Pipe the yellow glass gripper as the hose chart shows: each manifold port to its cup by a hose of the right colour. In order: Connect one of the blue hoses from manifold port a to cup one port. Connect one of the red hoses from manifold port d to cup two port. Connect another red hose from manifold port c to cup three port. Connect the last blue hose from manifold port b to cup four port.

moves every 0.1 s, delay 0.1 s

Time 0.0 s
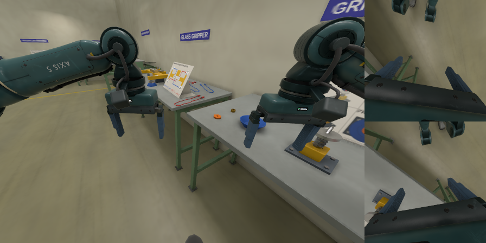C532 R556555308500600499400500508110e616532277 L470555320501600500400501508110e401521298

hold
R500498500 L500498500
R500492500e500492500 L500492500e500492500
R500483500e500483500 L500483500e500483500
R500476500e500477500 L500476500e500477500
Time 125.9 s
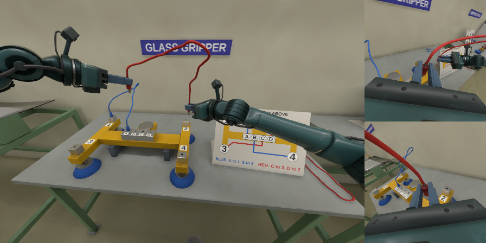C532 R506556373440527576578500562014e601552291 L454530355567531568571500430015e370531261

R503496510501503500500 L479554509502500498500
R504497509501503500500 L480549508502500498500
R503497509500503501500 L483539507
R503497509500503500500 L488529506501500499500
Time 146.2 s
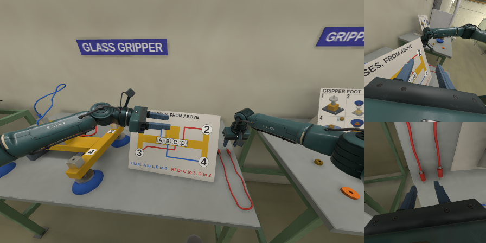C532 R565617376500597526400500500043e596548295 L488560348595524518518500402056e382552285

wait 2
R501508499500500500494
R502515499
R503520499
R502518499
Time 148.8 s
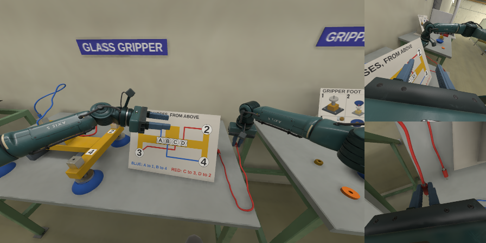C532 R571606367501600505405499530014e598542294 L488560348595524518518500402056e382552285

R510461476484524508500
R509461476484524509500
R508462477485524510500
R506464478486524511500
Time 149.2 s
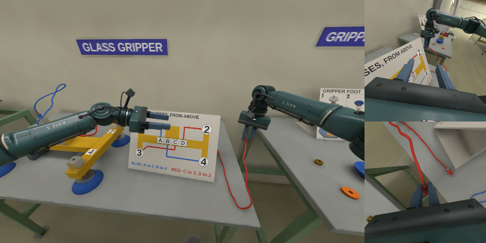C532 R575590357487598484420499560014e601537292 L488560348595524518518500402056e382552285

R504466478488524511500e516490487
R502468478490524512500
R499470478491525512500
R497473479492525513500
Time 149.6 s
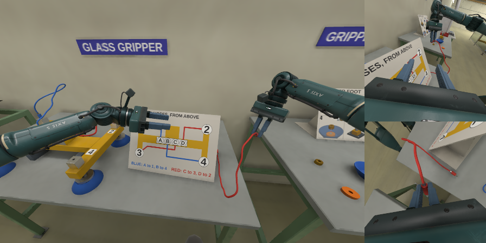C532 R576576348465591478446500584014e609534285 L488560348595524518518500402056e382552285

R495474480494525513500
R495475480496526514500
R495475481497526514500
R496475481498526514500
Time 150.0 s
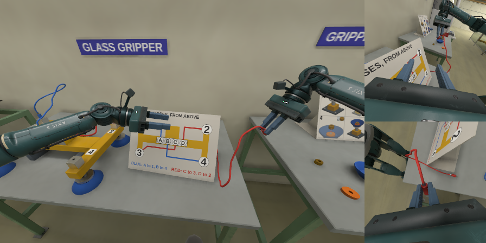C532 R574565340442581489481499598014e622536271 L488560348595524518518500402056e382552285

R496475482499525514500
R496475482500525515500
R497475483502526515500
R498476484503526514500
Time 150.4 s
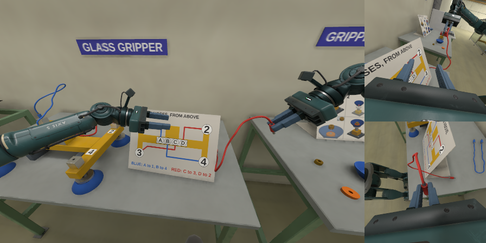C532 R573555332427567513518500598014e631538252 L488560348595524518518500402056e382552285

R498476485504524512500
R498478486505522511500
R499482489505518509500
R500487491504513507500
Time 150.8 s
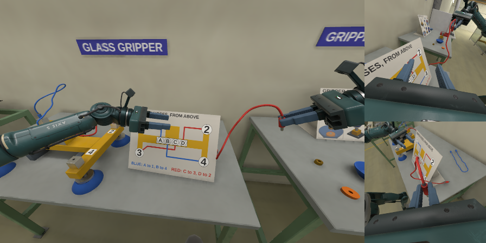C532 R572545326426553543550500587014e635541234 L488560348595524518518500402056e382552285

R500493496
R500498499500502501500
R500500500
R500500500500500500500
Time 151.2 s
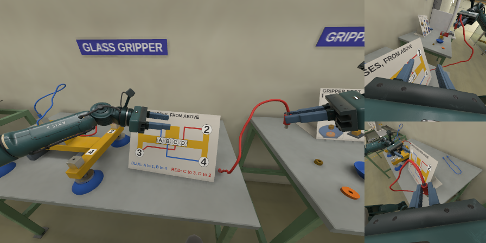C532 R572543325428549550557500582014e635541230 L488560348595524518518500402056e382552285

hold
hold
hold
hold
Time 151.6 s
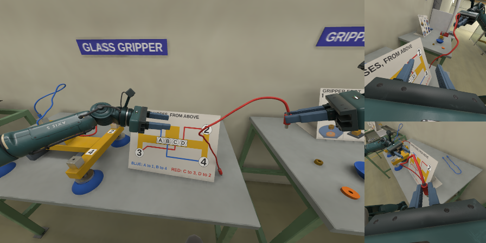C532 R572543325428548550557500582014e635541230 L488560348595524518518500402056e382552285

hold
hold
hold
hold
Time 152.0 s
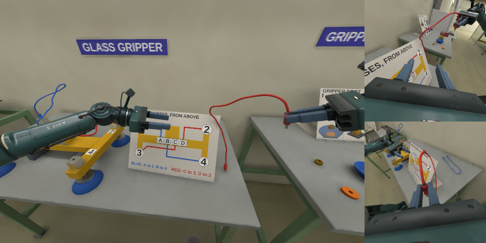C532 R572543325428548550557500582014e635541230 L488560348595524518518500402056e382552285

hold
hold
hold
hold
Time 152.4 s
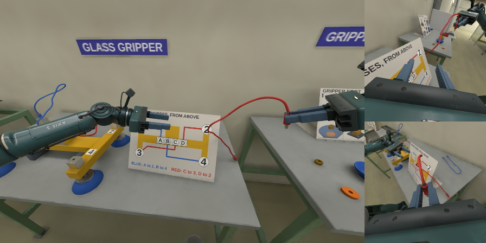C532 R572543325428549550557500582014e635541230 L488560348595524518518500402056e382552285

hold
hold
hold
hold
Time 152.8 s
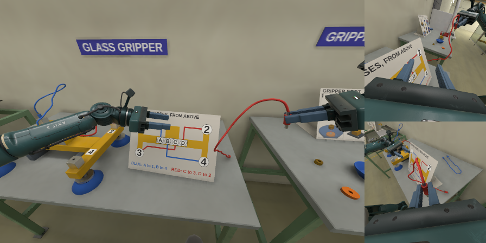C532 R572543325428549550557500582014e635541230 L488560348595524518518500402056e382552285

hold
hold
hold
hold
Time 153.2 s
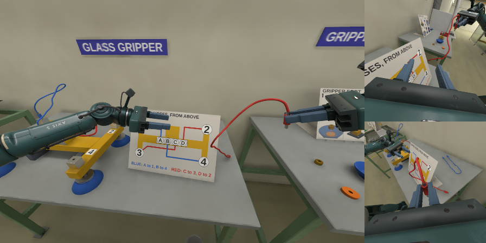C532 R572543325428549550557500582014e635541230 L488560348595524518518500402056e382552285

hold
hold
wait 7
R500495500 L502500499
R500489500 L504500498
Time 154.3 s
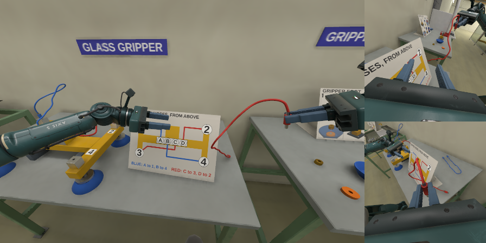C532 R572542325428549550557500582014e635541230 L488560348595524518518500402056e382552285

R500483500501500501500 L506500497
R500480500 L506500497500501500500
R500478500501500501500 L506500497
R500478500501500501500 L505500497
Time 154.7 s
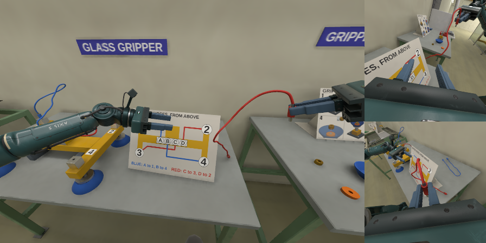C532 R572534325428547550557500582014e635540233 L490560346596524517517500402056e383552286

R500477499501500502500 L505500497
R500478499 L506500497
R500478500501500501500 L506500497500501500500
R500478501 L506500497
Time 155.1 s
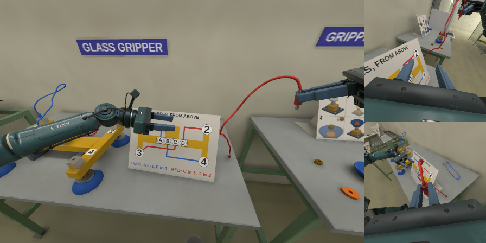C532 R572525325427545551557500582014e634538236 L493560345596524516517500401056e383552286

R500478500501500501500e498492507 L506500497
R500478500 L508500496
R500478499501500501500 L509500495500501500500
R500478500501500502500 L509500495
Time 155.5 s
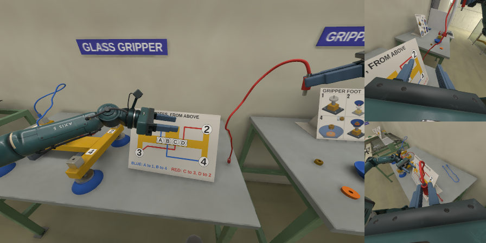C532 R572516325426544551557500582014e634535239 L496560343596524516516500401056e385552288

R500478500 L509500496
R499478500501500501500 L509499495500501500500
R500478500501500501500 L509500495
R500478500501500501500 L509500495
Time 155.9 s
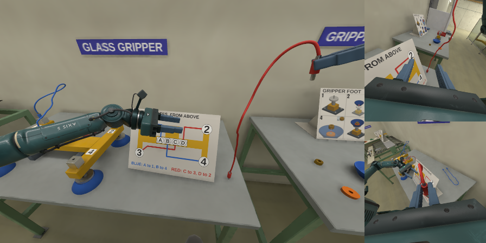C532 R572507325426542552557500582014e633532243 L500560341596524514515500401056e386551289

R500478500 L509500495
R500478500501500501500 L509500495500501500500
R500478500 L509500495
R500478500501500502500 L510500496500501500500
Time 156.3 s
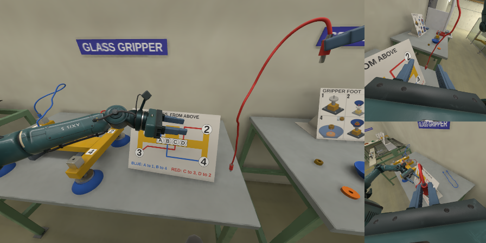C532 R572497325425541552557500582014e631529247 L503560339596524513514500401056e387551291

R500478500 L510500495
R500478500501500501500e496489505 L509500495500501500500
R499478500501500501500 L509500495
R499478500501500501500 L509500496
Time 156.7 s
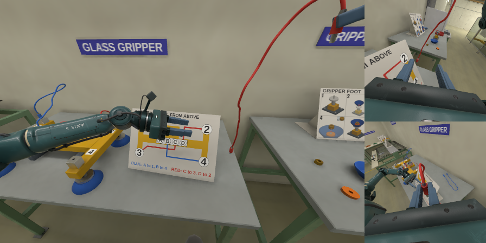C532 R572488325424539553557500582014e629524250 L507560337596524512513500401056e389550293

R500479500501500501500 L509500495500501500500
R501478500 L509500495
R500478499501500501500 L509500495
R499478500501500502500 L509500495
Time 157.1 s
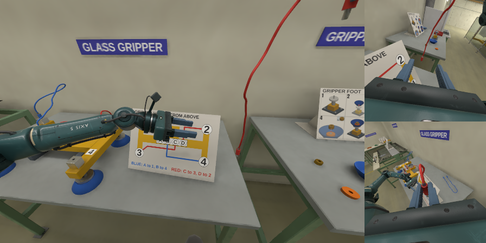C532 R572479325424538553557500582014e627519253 L511560336596524512512500401056e391549295

R500478500 L509500495500501500500
R500478500501500501500 L508500496
R500478500501500501500 L506500498
R500478500 L505500498
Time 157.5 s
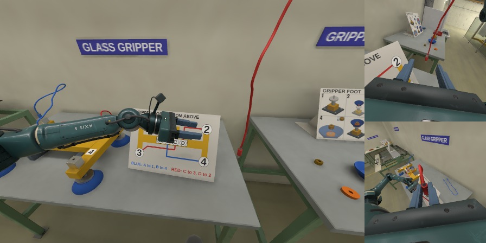C532 R572470325423536553557500582014e623514257 L514560334596524511511500401056e393548296

R500478500501500501500 L504500498500501500500
R499478500 L504500497
R500478500501500502500 L504500498
R500478500 L504500498
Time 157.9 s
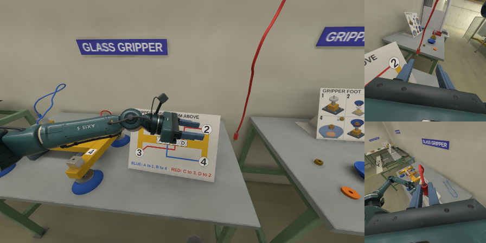C532 R572461325423534553557500582014e619508259 L516560333597524510510500401056e394548297

R500479500 L504500498
R499481500501500501500 L504500498
R499485500 L504500498
R500489500 L504500498500501500500
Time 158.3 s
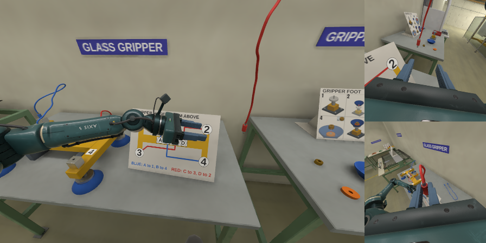C532 R572453325422533554557500582014e614502261 L518560332597524510510500401056e395547298

R500494500 L503500498
hold
hold
hold
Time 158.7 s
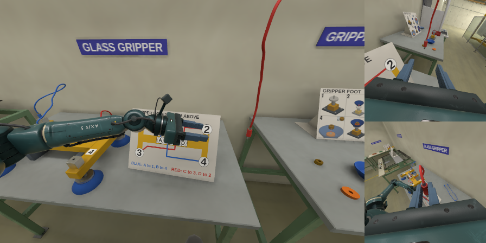C532 R572452325422533554557500582014e613501261 L519560332597524509509500400056e396547299

hold
hold
hold
hold
